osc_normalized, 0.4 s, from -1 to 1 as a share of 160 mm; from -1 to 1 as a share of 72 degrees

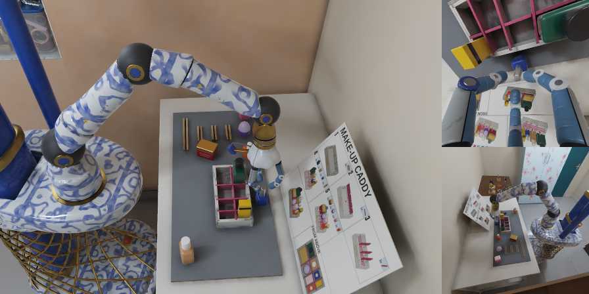R 604 71 105, 9 -16 -98, 54 84 -8, 30, tips 0 -23 146, 20 11 146, -20 12 146. Base. Camera 592 -624 1049, -11 65 -76, 98 18 2

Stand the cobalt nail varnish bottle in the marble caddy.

[0.003, 0.005, -0.124, -0.001, 0.002, -0.012, 0.68, 0.000, 0.016, -0.007, -0.020, -0.012, -0.014, 0.020, -0.012, -0.014, 0.000, 0.000, 0.000]
